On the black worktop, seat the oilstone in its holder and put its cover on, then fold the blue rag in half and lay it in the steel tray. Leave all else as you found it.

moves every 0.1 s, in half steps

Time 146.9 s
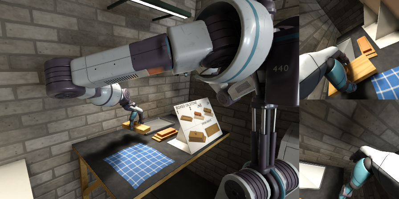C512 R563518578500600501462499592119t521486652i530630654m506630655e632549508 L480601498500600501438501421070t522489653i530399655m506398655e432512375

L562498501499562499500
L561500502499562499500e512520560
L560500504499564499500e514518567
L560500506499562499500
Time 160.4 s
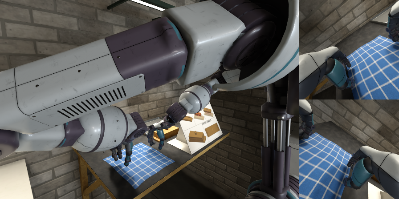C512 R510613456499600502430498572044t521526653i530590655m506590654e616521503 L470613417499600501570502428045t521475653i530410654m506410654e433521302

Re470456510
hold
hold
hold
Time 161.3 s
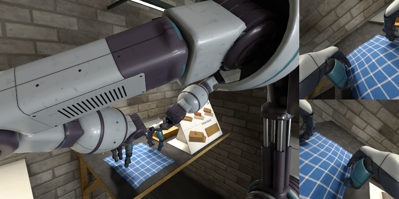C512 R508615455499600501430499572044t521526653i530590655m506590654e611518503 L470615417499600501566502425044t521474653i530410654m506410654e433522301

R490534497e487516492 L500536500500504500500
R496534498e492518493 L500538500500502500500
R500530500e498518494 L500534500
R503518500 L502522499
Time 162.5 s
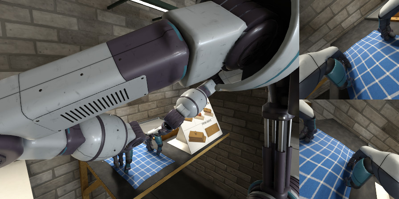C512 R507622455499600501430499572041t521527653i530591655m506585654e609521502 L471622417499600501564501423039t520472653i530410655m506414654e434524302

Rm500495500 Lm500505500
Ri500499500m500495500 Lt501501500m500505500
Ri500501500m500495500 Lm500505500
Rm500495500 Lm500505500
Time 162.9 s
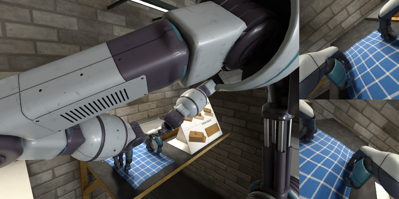C512 R507622455499600501430499572038t521527653i530591654m506580655e609521502 L470622417499600501564501424037t520472653i530410655m506420655e434525302

Rm500495500 Lm500505500
Rm500498500 L497514500m500506500
Rt501513498i500492499m500495498 Lt502494500i500504499m500503499
Rt503528493i500482496m500491496 Lt503478496i500514497m500507497
Rt504540487i500475493m500487494 Lt505464490i500523494m501512495
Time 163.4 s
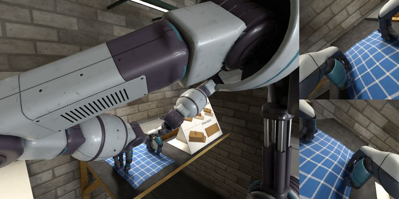C512 R507622454500600500430499572025t521534652i530584653m506575653e609521502 L471622417499600500564501423030t520471653i530416654m506425654e434525302

Rt504534488i500479494m500489496 Lt506461487i500522493m501512495
Rt502518493i500485496m501491497 Lt505466488i500516495m500510497
Rt501509498i500490498m501493499 Lt502485494i500510497m500508498
Rt502511497i499489497m500494500 Lt502485495i499511497m500506499
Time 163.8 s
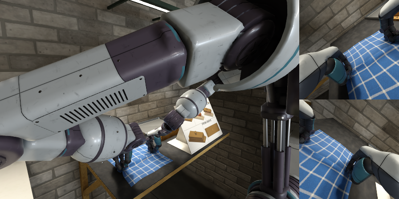C512 R507623455499600501430498572000t523559645i530571651m507563649e609522502 L470623417499600501564502424000t523444646i530432650m506438650e434525302

Rt502513495i499486495m500493499 Lt502484494i499513496m500506499
Rt502515494i499484494m500492498 Lt503482493i499515495m500506499
Rt502516493i500482493m501492497 Lt503481492i500517494m500507499
Lt503480491m501507498
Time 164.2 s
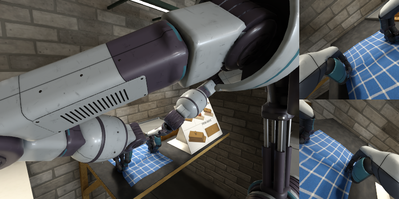C512 R507622455499600501430498572000t523560646i530571652m506559651e609522502 L470623417499600502564502424000t522444648i530432652m506441651e434525302

Rt503517492i499482493m500492497 Lt503478490i499518493m501508497
Ri499482493m500492497
Rt502518492i499481493 Lt503477489i498518492m501508496
Rt503519491i500480492m501494497 Li499519492
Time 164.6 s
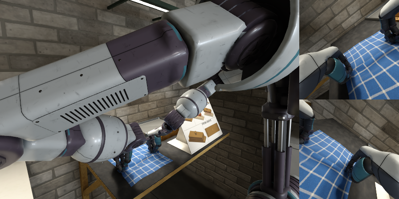C512 R507622455499600502430498572000t523560647i530570653m506556651e609522502 L470623417499600502564502424000t522444648i530433652m507443651e434525302

Rm500493497
Ri498480492 Lm498508496
Rt502520490 Lt503475488
Ri497479491 Lt503475488
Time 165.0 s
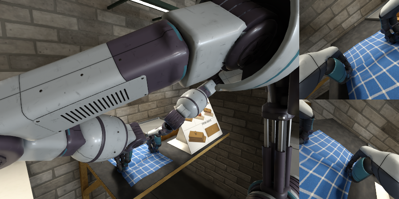C512 R507622455498600502430498572000t523560647i530570653m506552649e609522502 L470623417499600502564502424000t522444649i529433653m506444651e434525302

Lt504475488i500520491m501507496
Rt504521490i500478490m501496498 Lt504475488
Rt504521490 Li497520491m501507496
Li491514493
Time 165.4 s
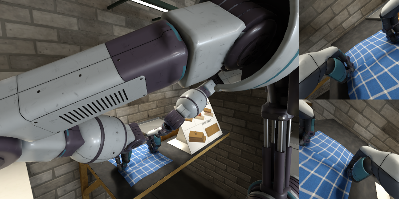C512 R507622455498600501430498572000t522560648i528571653m506552650e609522502 L469623417498600502565503424000t525443649i538438651m509445651e434525302

Ri501477490 Li491513494
hold
Li496518491
Rt504521489
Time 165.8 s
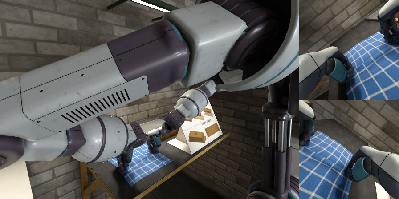C512 R507622455498600501430498572000t522561648i528571654m506552650e609522502 L471623417499600502564502423000t523443649i533435653m509445651e434525302

hold
Li494517492
hold
R500506503 L497508500
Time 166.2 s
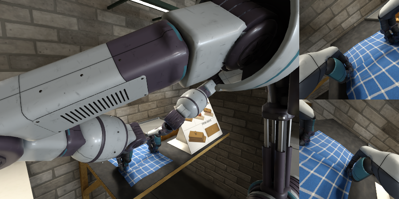C512 R507622455498600501430498572000t522561648i528571654m506552650e609522502 L471623417499600502564502423000t523443649i532434653m509446651e434525302

R500500503 L492502499i497519491
R498490504 L492492499
R497474502 L496476501
R496460498e498474507 L501458502t502476488
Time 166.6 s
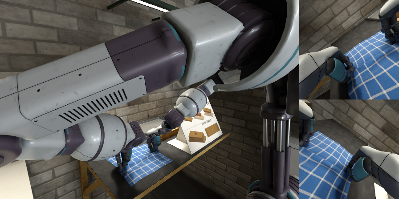C512 R507619455499600501430498572000t522561648i528572654m506552650e609521503 L470621417499600501564502424000t524442649i537436653m509445651e434524301

R498448494e496466508 L504446502i492516492
R498444494e496466508 L506444501
R498454497e498472507 L504454502m498504497
R499472496m501499498e498482504 L503470500i496521490m498503497
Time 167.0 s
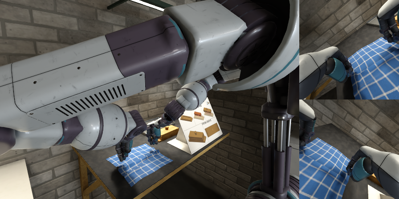C512 R506608454499600501430498572000t522561647i528572654m506552650e609514504 L471609418498600502564502424000t523442649i531433654m508445651e433519300

R499486498m501500498e498492504 L501486502
Rt503516491i501479491m501501499 Lt503481490i497518491m499501498
Rt502510495i501483494m500502501 Lt501488494i495512494m499499500
Rt500503498i501488496m499504502 L500500500t500495497i496508497m499497502
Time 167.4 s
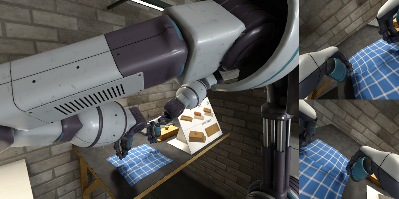C512 R506607454499600501430498572000t523561647i531572654m507555650e609513505 L471607418499600501565502424000t521440648i532433654m506444650e432519300

Rt499495501i499494499m499505503 Lt500502499i499505498m499495503
Rt498489503i500499500m499507504 Lt499509502i500500501m499493504
R500500500t498485504i500502501m499509504 L500500500t499513503i501497501m497491505
R500506500t498483504i500506501m499512504 L500506500500502500500t499517504i501493502m497486506
